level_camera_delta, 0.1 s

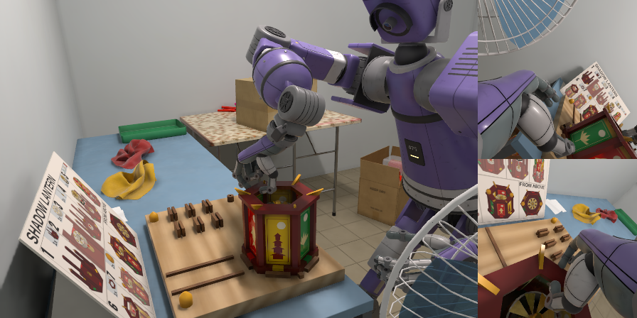R 20 322 707, 0 100 -3, -80 2 60, 14, tips 18 26 107, 17 65 108, 6 45 62, -10 43 56. L 252 373 547, -83 7 55, 55 -11 83, 70, tips 15 -4 124, 21 -89 126, 4 -89 125, -12 -90 122. Base. Camera 486, -2 32 95, 100 5 0

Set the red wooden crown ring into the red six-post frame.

R500501500500500500486t499514494i503486494m500500500r500500500 L500500500500500500499t500500500i500501500m500500500r500500500 B500500500
